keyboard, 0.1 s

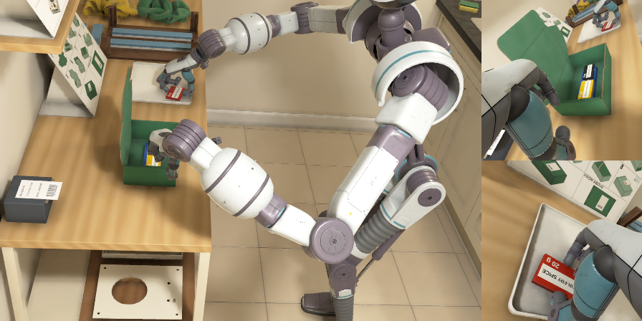R -115 1236 1987, -2 100 1, -98 -2 19, 32, tips 23 22 138, 24 94 140, 9 54 92. L -104 1093 1356, -9 99 14, 54 17 -83, 23, tips 24 -28 133, 25 -89 135, 9 -54 93. Base. Camera 1246, 7 61 79, 99 -11 0

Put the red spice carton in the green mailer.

R> f1 x18
